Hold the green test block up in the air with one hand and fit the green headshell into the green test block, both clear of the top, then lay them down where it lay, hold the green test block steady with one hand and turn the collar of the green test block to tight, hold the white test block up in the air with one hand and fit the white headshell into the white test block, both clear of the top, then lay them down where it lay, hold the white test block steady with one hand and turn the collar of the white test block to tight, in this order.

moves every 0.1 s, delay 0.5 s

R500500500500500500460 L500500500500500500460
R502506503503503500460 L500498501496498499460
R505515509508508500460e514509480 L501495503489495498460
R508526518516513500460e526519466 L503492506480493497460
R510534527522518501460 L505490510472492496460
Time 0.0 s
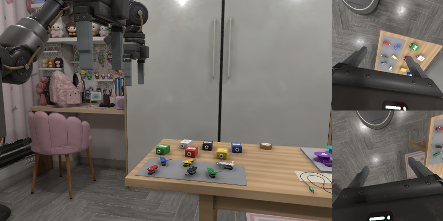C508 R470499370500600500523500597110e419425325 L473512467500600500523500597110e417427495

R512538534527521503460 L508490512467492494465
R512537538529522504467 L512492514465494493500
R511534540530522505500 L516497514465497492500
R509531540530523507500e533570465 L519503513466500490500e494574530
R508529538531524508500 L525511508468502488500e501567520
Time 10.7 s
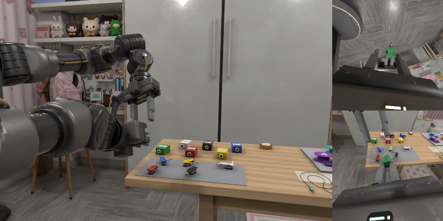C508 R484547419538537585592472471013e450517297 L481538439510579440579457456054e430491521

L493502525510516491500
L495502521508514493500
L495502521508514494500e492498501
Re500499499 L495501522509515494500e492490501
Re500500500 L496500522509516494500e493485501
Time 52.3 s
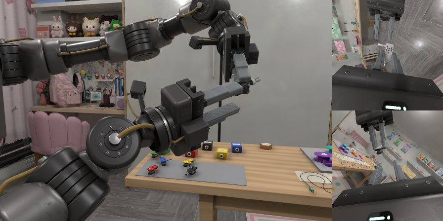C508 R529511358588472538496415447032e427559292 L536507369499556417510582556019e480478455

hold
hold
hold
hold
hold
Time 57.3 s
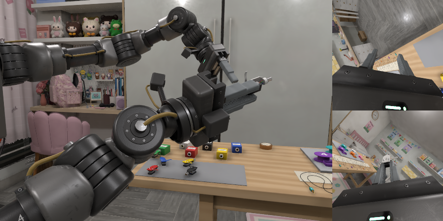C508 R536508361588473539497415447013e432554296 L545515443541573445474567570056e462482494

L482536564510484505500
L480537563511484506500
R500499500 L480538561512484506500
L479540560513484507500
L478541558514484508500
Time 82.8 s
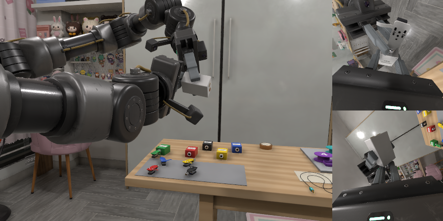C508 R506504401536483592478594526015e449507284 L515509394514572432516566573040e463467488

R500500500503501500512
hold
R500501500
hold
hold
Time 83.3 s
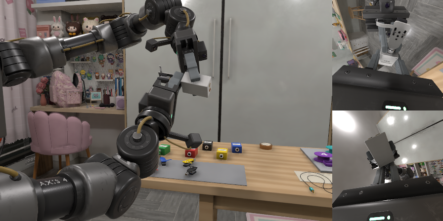C508 R506504401536442573495577564015e444534300 L515509394514572432516567573040e463468488

hold
R500499500492499503500
R500499501483497507500
R499499502473496512500e515437457
R498501502466496515500
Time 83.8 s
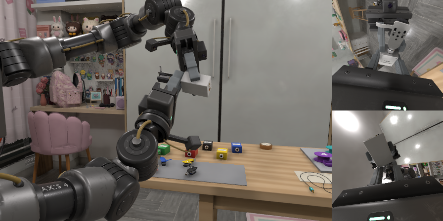C508 R506504401536440571495575566027e444536301 L515509394514571431516567572040e463468488

R498501501461495516500
R499502500460493516500
R500502499462493514500e499408505
R500502499466494513500
R500502499474495510500
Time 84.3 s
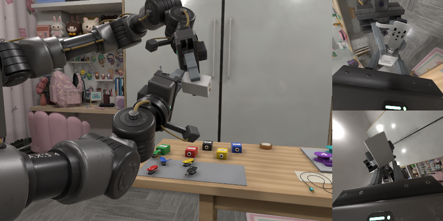C508 R506504402539466585483588543027e447523291 L515509394514571431516567573040e463468488

R500501499482497507473
R501501499490498504500
R500500499
hold
R500500500501501500500
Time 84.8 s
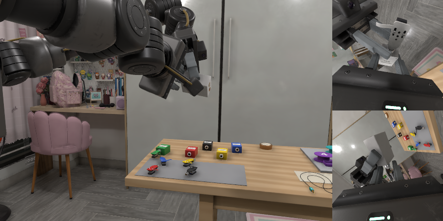C508 R506505402530531590459589483027e448479286 L515509394514571431516567573040e463468488

R500499500506502498500
R500499500513503495500
R500499500521504492500e504541479
R500498500527505490500
R500498500531505489500
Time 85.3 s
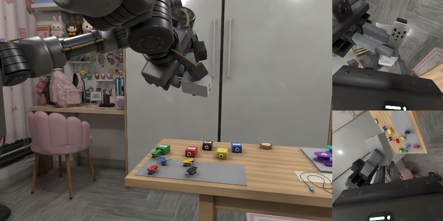C508 R506505401526544586455584471015e448469291 L515509394513571431516567573040e463468488

R500497500532506488500
R500498501532506488500
R500498500531506488500e494575524
R499498500529506489500
R499499499525506491500
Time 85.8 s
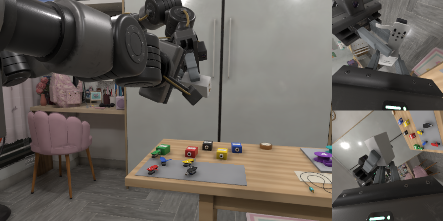C508 R506505401535511593466594502015e449485284 L515509394513572432516567573040e463468488

R499499499519504493500
R499500499514503495500
R499500499508502498500
R500500500504501500512
R500500500501500500500
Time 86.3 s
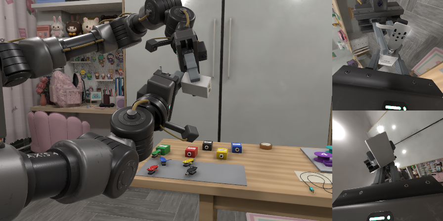C508 R506504401540456580488584553015e447523290 L515509394513572432516566573040e463468488

hold
hold
hold
hold
hold
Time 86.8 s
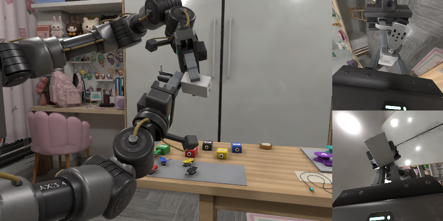C508 R506504401540441570495575566020e444536301 L515509394513572432516567573040e463468488

R496505493
R492511486
R489516480e494507481
R488517479 L500500501500499500500
R489515482 L505503512499495502500
R492511487 L511507526499490504500
R496506494 L517512542498484506500e487509520
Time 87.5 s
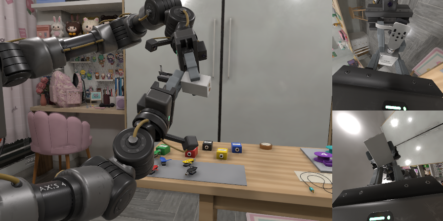C508 R506504400540440570495575566027e443536300 L515509394514571431516567572040e463468488

L520517554499479508500e483511525
R499500500 L519520561499477508500e481515527
L516522564500477508500e480515526
L513524564501477507500e479513524
L510525565502478507500e480511521
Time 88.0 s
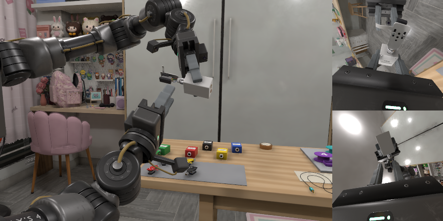C508 R501512391540441570495575566027e440540291 L517510398516571432509568573040e461469491

L507526565503479507500
L504527566504479507500
L501527566505480507500e485518515
L499527565506481506500e486517513
L496529566507481506500e486515512
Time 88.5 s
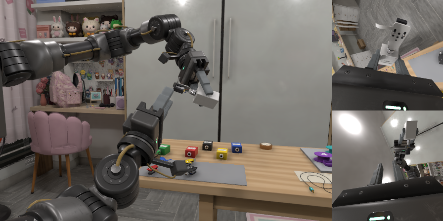C508 R500513391540440570495575566027e440541290 L526519425530573439476568569040e452476504

L494529565508481506500
L492530565509483506500
L491530564511484505500
L490532564513485506500
L489532563515486506500
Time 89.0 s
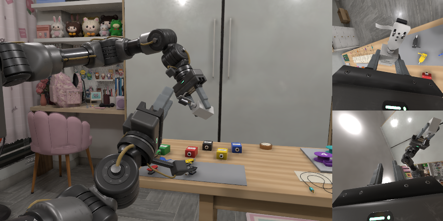C508 R500513391540440570495575566027e440541290 L529535462541581459442558557040e443484512

L489533562517488506500
L490533562519490506500
L492532561522493507500e511503493
L495531560525496507500e517504490
L501529553527499507500e522506485
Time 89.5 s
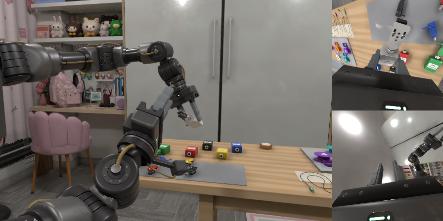C508 R500513391540440570495575566027e439540290 L525551496541590486421542545040e437489517

L504529545526501507500e525511482
L504528528518502504500e519511485
L502526512
L501520502503501500500
L501514498
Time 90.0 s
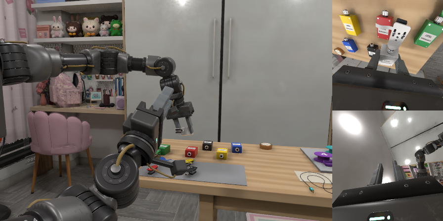C508 R500513391540440570495575566027e440540290 L521568527530593523411518542040e441492515

L501510498
L500507499
hold
L500501499500500500513
hold
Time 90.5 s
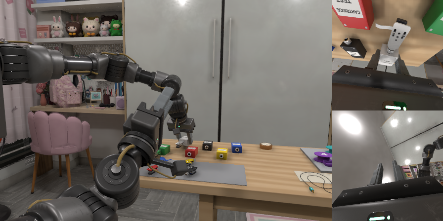C508 R500513391540440570495575566027e440541290 L522581541524585546411501546040e449497509

hold
hold
hold
hold
hold
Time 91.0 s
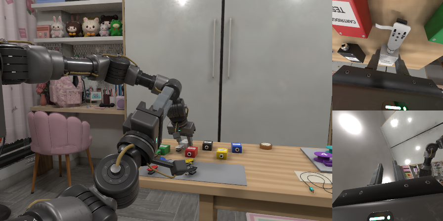C508 R500513390540440570495575566027e440540290 L522584540524585546411500546040e450498508

L498493497
L496486493
L494477488
L492471486
L489464483
L487462483
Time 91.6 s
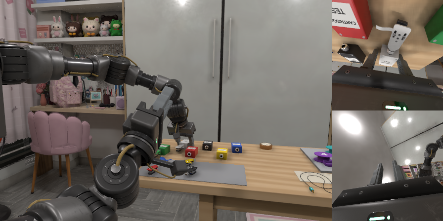C508 R500513391540440570495575566027e440541290 L522585540524585546411500546053e450499508

L488465486
L490473491
L494485495
hold
hold
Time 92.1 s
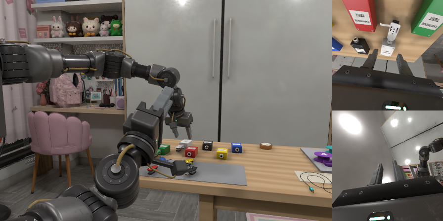C508 R500513391540440570495575566027e440541290 L518571534525585546411501546053e445494512

hold
hold
hold
hold
L500500500
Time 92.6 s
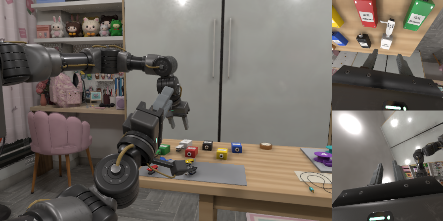C508 R500513391540440570495575566027e440541290 L515562530524585546411501546053e441490514

hold
hold
hold
hold
hold
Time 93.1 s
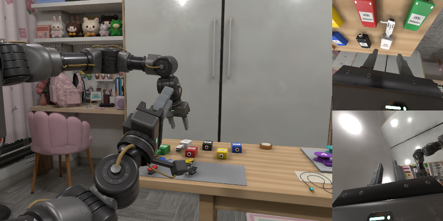C508 R500513391540440570495575566027e440541290 L515562530524585546411500546053e442490514

hold
hold
hold
hold
hold
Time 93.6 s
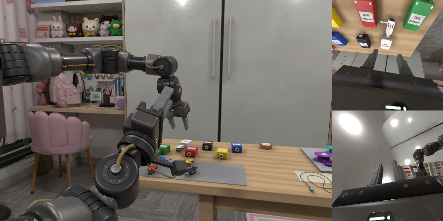C508 R500513391540440570495575566027e440541290 L515562530524585546411500546053e442490514

done
